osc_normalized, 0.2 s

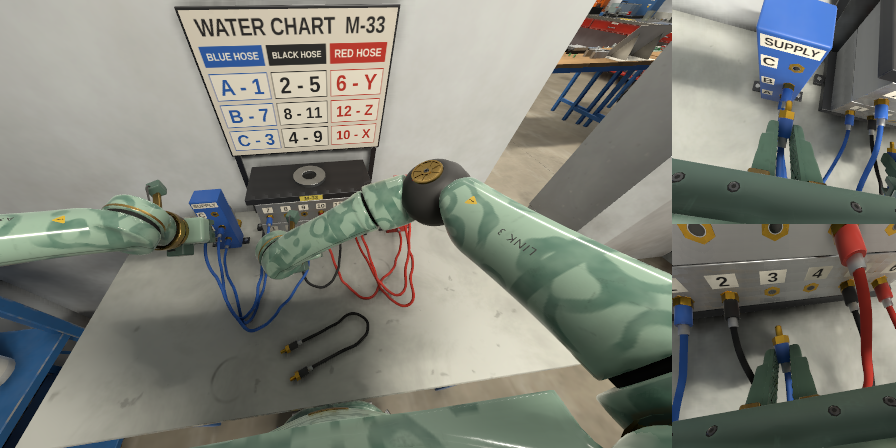R 504 28 55, 56 -19 -80, 1 -97 24, 14. L 503 261 161, 56 -1 -83, 1 -100 1, 14. Base. Camera 134 -9 580, 66 -8 -75, -12 -99 0

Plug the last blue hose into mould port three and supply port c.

[0.081, 0.004, 0.012, -0.021, 0.010, -0.015, 1.00, 0.084, -0.003, 0.011, 0.018, 0.025, 0.001, 0.99, 0.000, 0.000, 0.000]
